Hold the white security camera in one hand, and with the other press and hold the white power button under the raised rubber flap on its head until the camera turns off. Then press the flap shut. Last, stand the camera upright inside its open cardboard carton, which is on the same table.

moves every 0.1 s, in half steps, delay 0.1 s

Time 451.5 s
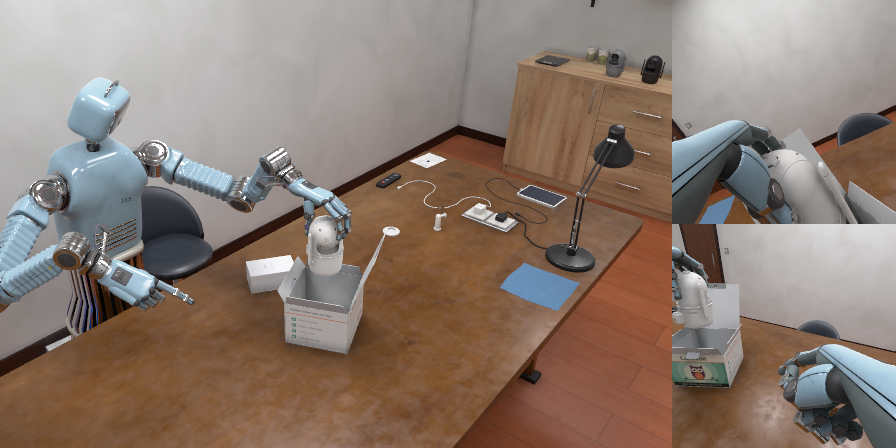C531 R391744559513581558591514461000t534619586i532667627m506562569r491558562l478558557e285741554 L492725610506597477413516546086t516462630i525360628m506358628r489363623l473359606e425736686

hold
L497522497
L495548496
L495570496
L497578497
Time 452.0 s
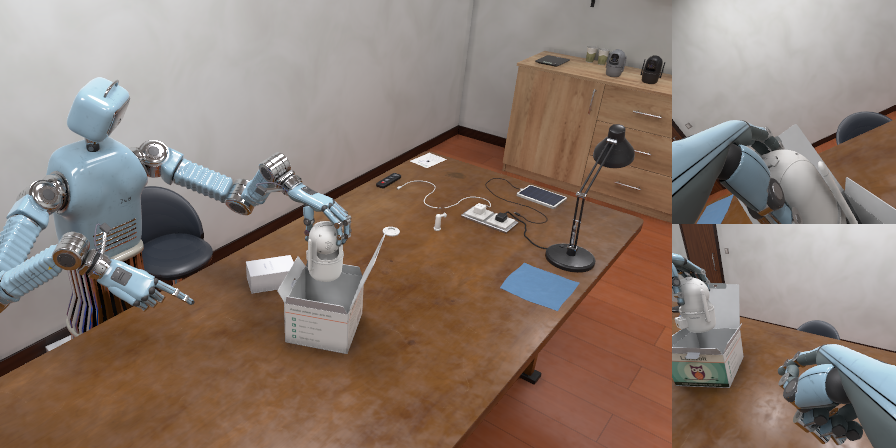C531 R390744559513581558591514461000t534619586i532667627m506562569r491558562l478558557e285741554 L491731609507597477413517546086t516462630i525360628m506358628r488363623l473359606e423740687

L497586500
L497586500
L497584500
L499584502
L499580502
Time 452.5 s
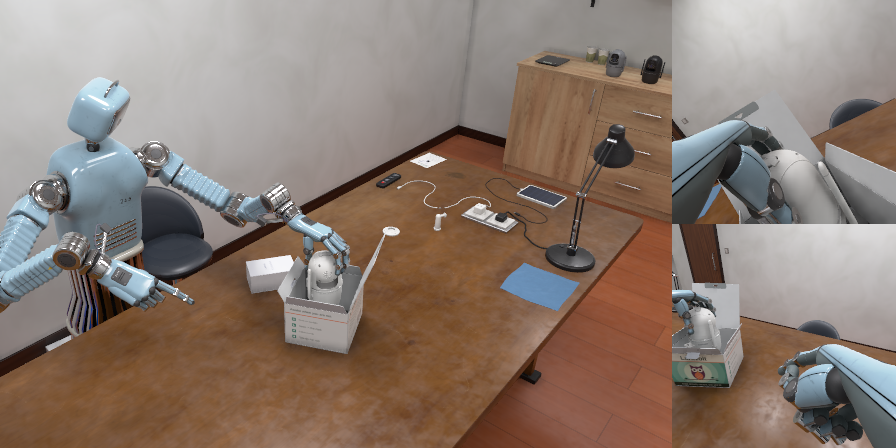C531 R391744559513581558591514461000t534619586i532667627m506562569r491558562l478558557e285741554 L491755609507597477413517546086t516462630i525360628m506358628r488363623l473359606e418754691

L499574502
L497556500
L499538502
L499522502
L499514502
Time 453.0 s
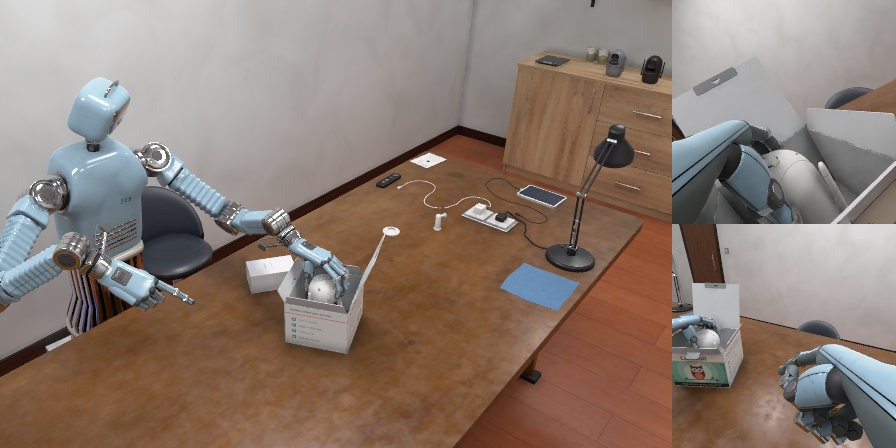C531 R391744559513581558591514461000t534619586i532667627m506562569r491558562l478558557e285741554 L491774609507597477413517546086t516462630i525360628m506358628r488363623l473359606e412762694

hold
L497502500t501490501
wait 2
L499496502m501509501r501503500l500501500
hold
L500496500
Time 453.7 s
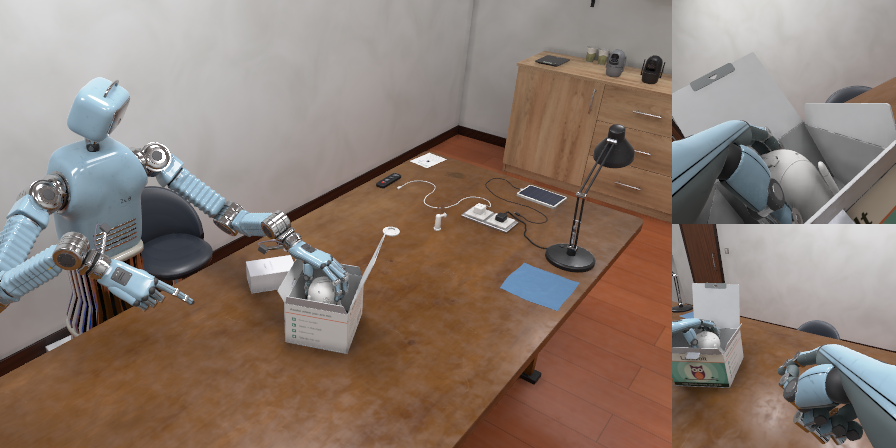C531 R390744559513581558591514461000t534619586i532667627m506562569r491558562l478558557e285741554 L491775609507597477413517546086t516462630i525360628m506358628r489364623l473359606e412763694

hold
L499496502
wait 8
L499498502t500494500i499506501m501505500r500501500
Lt500499500i500501500m500501500r500501500
Lt500500499i500498500m500498500r500498500l500498500
Lt501499499i500496500m500496500r500496500
Lt501505499i499492500m500491500r500485500l500490500
Lt500512498i499486499m500489499r500484499l500487498
